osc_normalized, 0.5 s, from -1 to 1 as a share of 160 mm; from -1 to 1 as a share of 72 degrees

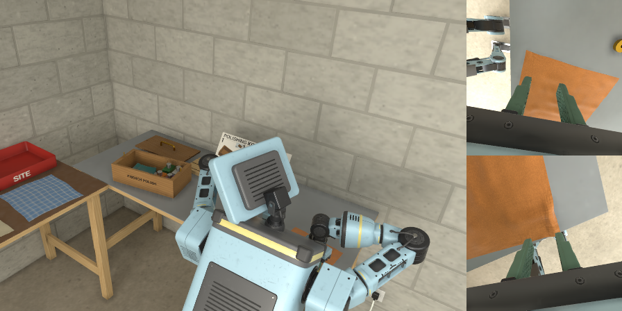R 311 -112 64, 1 0 -100, -23 -97 0, 35. L 366 89 111, 6 -8 -99, 99 -9 6, 40. Base. Camera -804 -371 1137, 76 44 -48, 53 -85 6

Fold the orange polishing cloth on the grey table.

[0.572, -0.026, 0.001, 0.000, 0.003, 0.014, 0.21, -0.038, -0.122, -0.069, 0.003, 0.012, 0.208, 0.27, 0.000, 0.000, 0.000]
